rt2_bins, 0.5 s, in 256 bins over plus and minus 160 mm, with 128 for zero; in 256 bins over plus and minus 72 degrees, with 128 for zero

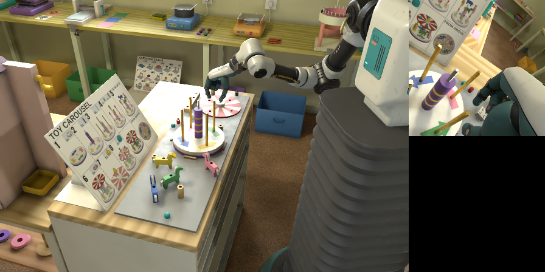R 419 -371 993, 10 -1 -100, 89 -45 9, 17, tips 16 25 125, 15 69 126, 6 43 74, -10 40 66, -22 39 60. Base. Camera 607 792 1652, -10 -81 -58, -99 12 0

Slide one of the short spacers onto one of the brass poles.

0 114 111 89 155 116 105 207 128 128 128 128 128 128 128 128 128 128 128 128 128 128 128 128 128 128
